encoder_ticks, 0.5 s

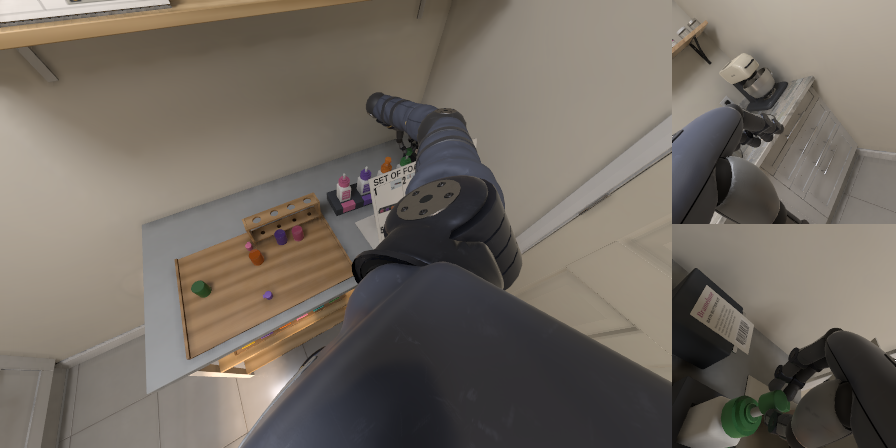R joints 46 71 -58 43 42 -95 95, 289 -800 178, -34 0 -94, -58 -79 21, 13, tips 15 30 124, 23 59 125, 6 58 125, -10 43 56, -22 42 51. L joints 47 110 -47 141 43 -56 78, 429 420 391, 32 11 -94, -88 -32 -34, 96, tips 15 12 123, 21 -106 124, 4 -106 125, -13 -107 122, -28 -104 102. Torso joints 858. Base. Head -54 55. Camera 92 -58 708, 34 -46 -82, -81 -59 0
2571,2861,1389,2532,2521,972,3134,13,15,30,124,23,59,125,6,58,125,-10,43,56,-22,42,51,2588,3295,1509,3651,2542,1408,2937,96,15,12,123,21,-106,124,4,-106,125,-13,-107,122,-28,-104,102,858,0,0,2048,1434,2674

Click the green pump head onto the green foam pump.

2564,2869,1391,2543,2528,971,3137,0,16,45,120,22,51,122,6,52,123,-10,44,55,-21,41,52,2588,3295,1510,3651,2543,1408,2937,96,15,12,123,21,-106,124,4,-106,125,-13,-107,122,-28,-104,102,858,0,0,2048,1435,2674
